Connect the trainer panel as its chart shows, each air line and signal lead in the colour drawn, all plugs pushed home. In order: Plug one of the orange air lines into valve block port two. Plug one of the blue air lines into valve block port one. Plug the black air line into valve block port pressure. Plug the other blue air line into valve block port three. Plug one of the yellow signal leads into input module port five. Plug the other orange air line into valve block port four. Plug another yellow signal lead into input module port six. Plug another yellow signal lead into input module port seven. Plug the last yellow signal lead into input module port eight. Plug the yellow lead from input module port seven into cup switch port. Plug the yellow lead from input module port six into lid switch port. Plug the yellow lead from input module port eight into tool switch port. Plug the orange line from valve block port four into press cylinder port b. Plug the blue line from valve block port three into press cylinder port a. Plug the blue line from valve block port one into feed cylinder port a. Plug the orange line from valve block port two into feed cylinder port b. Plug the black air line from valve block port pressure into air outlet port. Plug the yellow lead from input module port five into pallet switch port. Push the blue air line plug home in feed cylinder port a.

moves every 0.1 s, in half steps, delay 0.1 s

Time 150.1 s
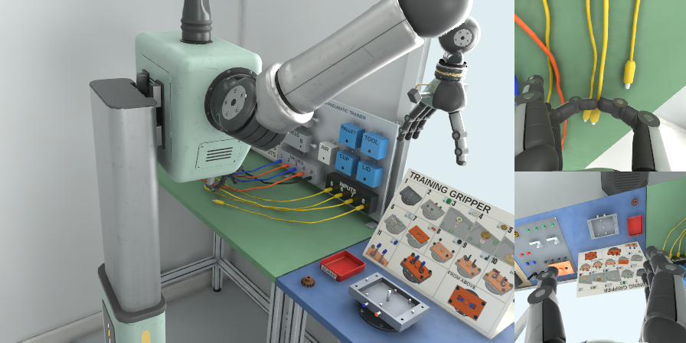C525 R601591494499600500451500587126t500425645i523574647m500574647r477574647e563514430 L476703644497600509450507414000t500505629i523414641m500489629r477417643e423582647

L499498498i500505503r500502501
hold
Li500503501m500511494r500501500
L505488495500504500500i500501500
L514472490500510500500i500501500r500501500
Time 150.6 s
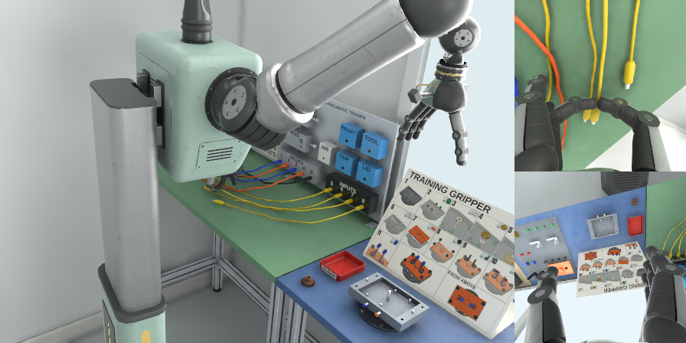C525 R601592494499600500451500587126t500425645i523574647m500574647r477574647e563514430 L476703644497600509450506414000t500505629i523419644m500489630r477420645e423581647

L527450485500518500500i500503501r500502501
L540430479501526502500e517480508
L551422472501532502500t500491494m500512493e529484509
L560424468501536502500t500490492m500515491
L569436463501542504500t500488491m500517489
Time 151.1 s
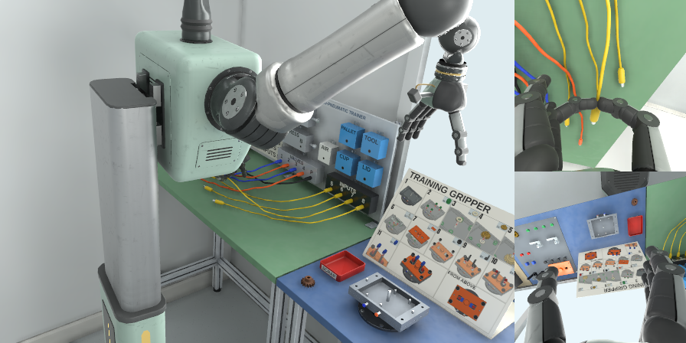C525 R601592494499600500451500587126t500425645i523574647m500574647r477574647e563513430 L487687638499600509431506428000t500505629i523422645m500489630r477422645e427578648

L577448461501548504500t500487490m500519488
L580458458501550504500m500519487
L581460456501552504500t500490493i500503501m500514492r500502500e595486508
L581462456501552502500t500492494i500502501m500511494e606460501
L582460458502550501500m500512494r500501500e607444496
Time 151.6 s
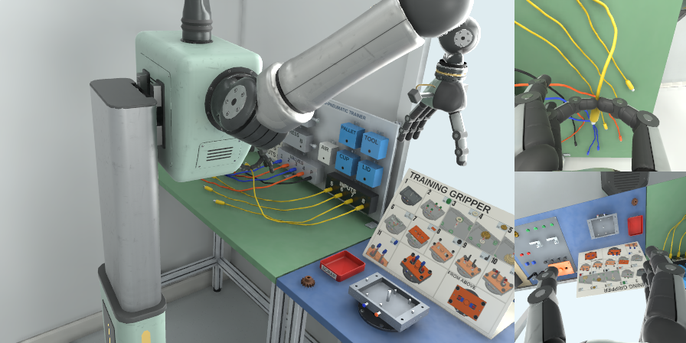C525 R601592494499600500451500587126t500425645i523574647m500574647r477574647e563513430 L509674627501599510406504467000t500505629i523423645m500489630r477424646e451574650

Re501500504 L582460458502550501500t500490492i500499500m500515491r500499500e606440486
L582462458501552504500t500492494i500499500m500511494e598452480
L583466463501552502500t500490493m500514492e588466474
L584474474502550501500t500489491m500516490r500499500
L591482484502550501500t500487490m500519488
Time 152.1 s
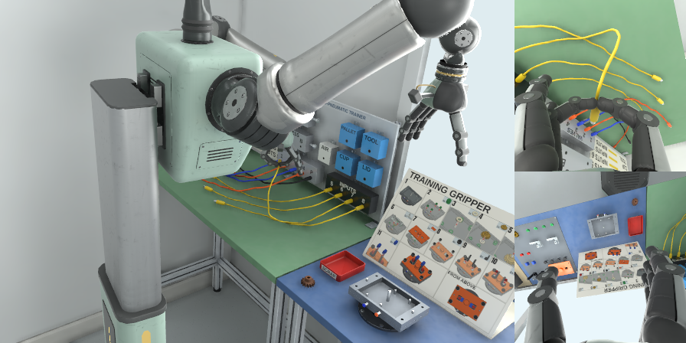C525 R601592494499600500451500587126t500425645i523574647m500574647r477574647e563513430 L533664617504599511401502516000t500505630i523422645m500489630r477423646e476562645

L594492496502550499500t500486489m500521486
L596496501502552499500t500484487m500523484
L594500504502550499500m500524483e563492465
L583506507502544499500e555500467
L570514513502536499500e546518471
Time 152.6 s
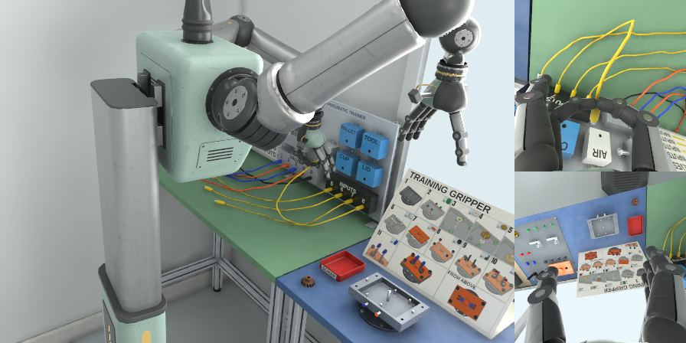C525 R601592494499600500451500587126t500425645i523574647m500574647r477574647e563513430 L562663617508599510422500563000t500504630i523423646m500489630r477422645e494561636

L550526516502528499500
L532532518501520498500t500486489i500501500m500520487r500501500
L519528516501512498500t500488490m500517489
L509518512499508498500t500489492i500501500m500515491r500501500
L503508505t500492494m500511494
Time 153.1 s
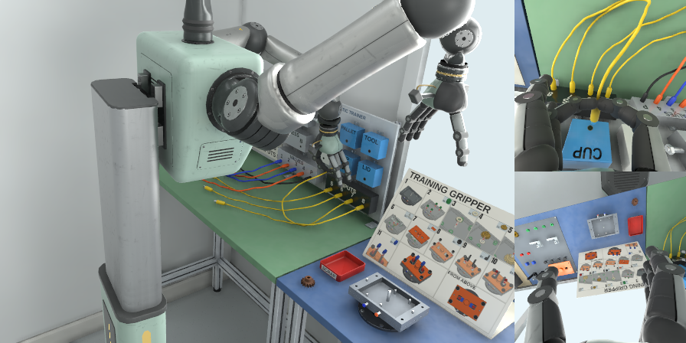C525 R601592494499600500451500587126t500425645i523574647m500574647r477574647e563513430 L571670620510599509434500575000t500504630i523424646m500489630r477423646e499566632

hold
L498498499502500499500i500499500
Lr500499500
hold
L502494501
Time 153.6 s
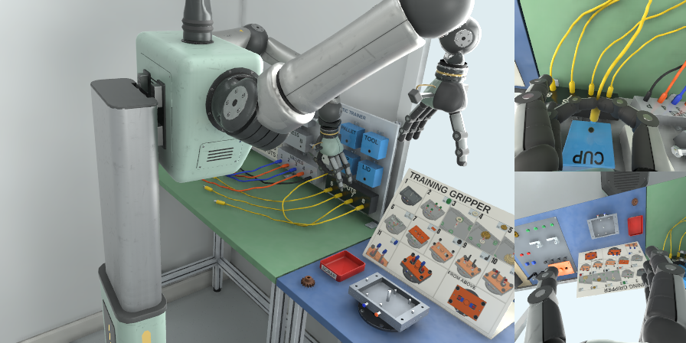C525 R601592494499600500451500587126t500425645i523574647m500574647r477574647e563513430 L571671621511599509435500576000t500505630i523423646m500489630r477423645e500566632

L507490504
L512490507
L512492507
L510498508
L508502508
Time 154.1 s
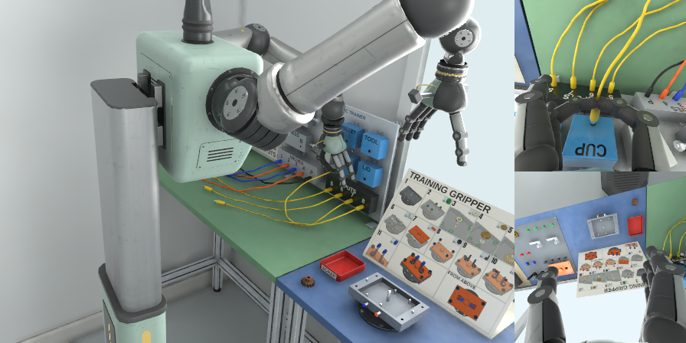C525 R601592494499600500451500587126t500425645i523574647m500574647r477574647e563513430 L575669623511599509435500576000t500505630i523423646m500489630r477423646e501566631

L506502507
L505498505t500490493m500514492
L507494504499502498500t500488491m500517490
L510494506499506498500t500487490m500519488
L508494506t500485488m500521485
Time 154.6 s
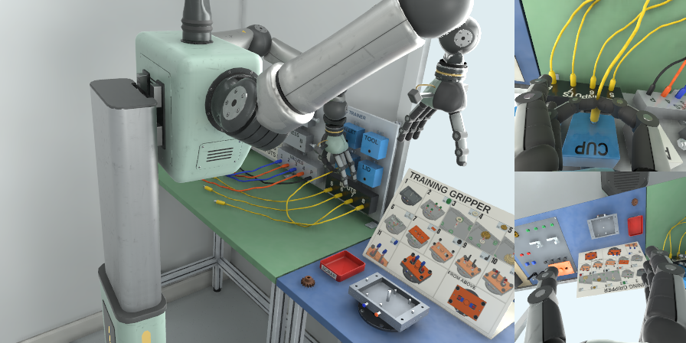C525 R601592494499600500451500587126t500425645i523574647m500574647r477574647e563513430 L576669623511599509436500577000t500505630i523423646m500489630r477423646e502566630

L505496505502502499500t500484487m500523484
L505496505t500483486m500524482
hold
hold
L506494507501504498500
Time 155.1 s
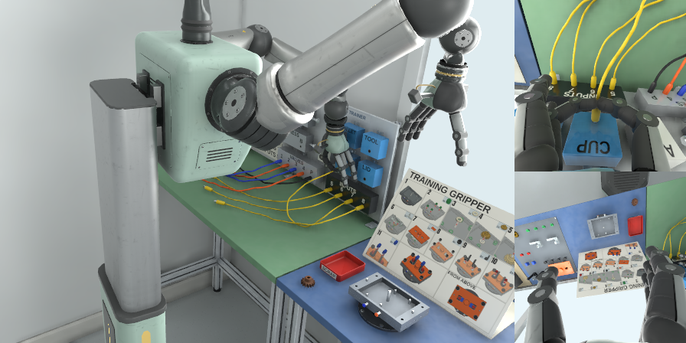C525 R601592494499600500451500587126t500425645i523574647m500574647r477574647e563513430 L576669623510599509437499578000t500504630i523423646m500489630r477423646e503566630

L506492509501510496500
L509492512501508496500
L512492513
L516492512
hold
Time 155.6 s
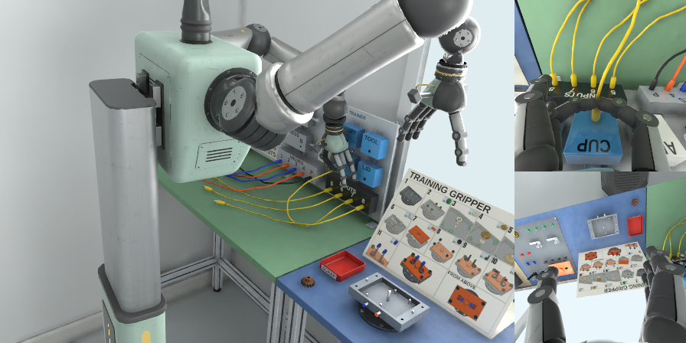C525 R600591493499600500451500587126t500425645i523574647m500574647r477574647e563513430 L576669624511599509441500581000t500504630i523423646m500489630r477423646e502566630

hold
L516494512
hold
L515494510
hold
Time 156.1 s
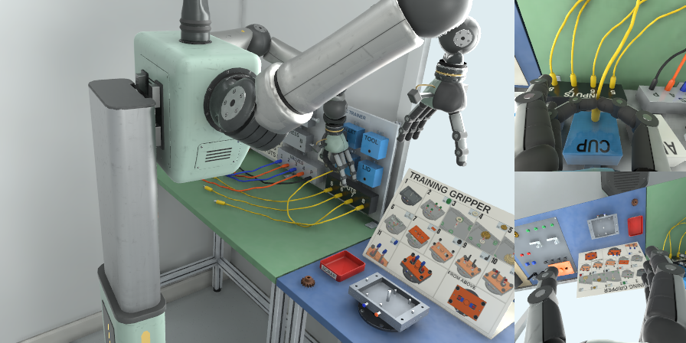C525 R600592493499600500451500587126t500425645i523574647m500574647r477574647e563513430 L576669624511599509441500581000t500504630i523423646m500489630r477423646e502566630

hold
L510496506
L504496501
L502496499
L502498501
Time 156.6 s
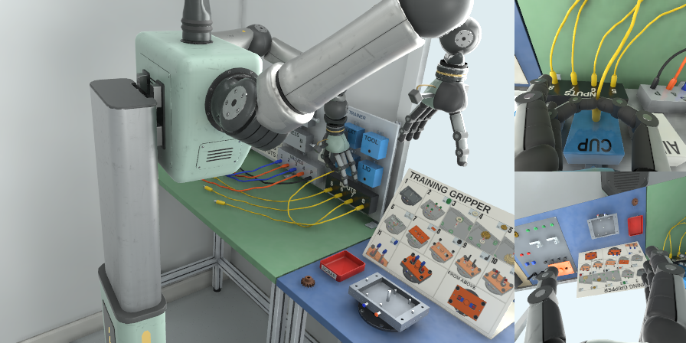C525 R601592494499600500451500587126t500425645i523574647m500574647r477574647e563513430 L577669624512599509441500581000t500504630i523423646m500489630r477423646e502566630

L507498502
L510498506
L510496506
L510494506
hold
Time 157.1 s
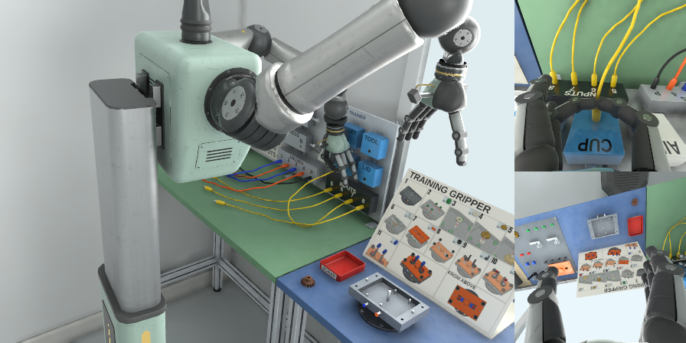C525 R600591493499600500451500587126t500425645i523574647m500574647r477574647e563513430 L577669624512599509441500581000t500504630i523423646m500489630r477423646e503566630

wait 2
L508494506i500499499m500524483r500500499
L505494505t500490490i500493496m500517488r500493496
L502494501t500504496i500484491m500504496r500484491
L498492499t500514499i500477485m500494500r500477486
L493480498t500515499i500483489m500492501r500484489
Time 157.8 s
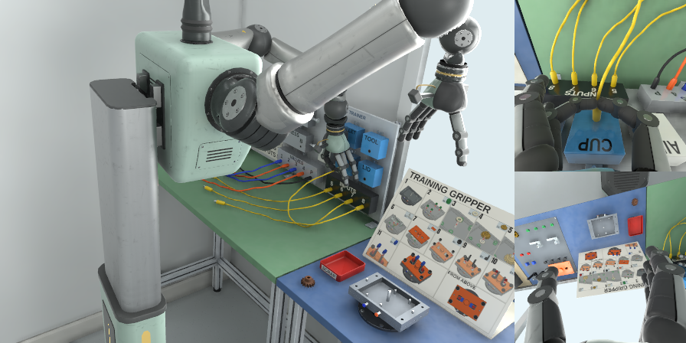C525 R601592494499600500451500587126t500425645i523574647m500574647r477574647e563513430 L577669624512599509441500581000t500507629i523412640m500490629r477412640e502566630

L488466495t500515501i500489492m500491502r500489491
L478456487t500507500m500495501e488470507
L466454480500496500500t500502500i500498498
L448464466500492500500r500499499
L430476456498486501500
